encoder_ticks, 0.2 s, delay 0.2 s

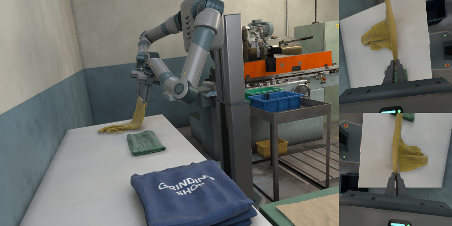R joints 75 66 -115 134 -137 54 -7, 428 -279 1003, 25 20 -95, 97 -3 25, 6. L joints 25 15 -58 128 24 -109 160, 422 -14 1003, 24 -21 -95, -97 -2 -25, 7. Torso joints 940. Base. Camera 612 1535 1287, -20 -95 -23, -97 23 -11
2906,2800,738,3576,489,2662,1971,6,2334,2213,1392,3501,2322,813,3871,7,940,0,0,2048

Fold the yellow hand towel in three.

3006,2813,767,3598,541,2691,1957,7,2421,2188,1434,3515,2342,757,3862,7,940,0,0,2048
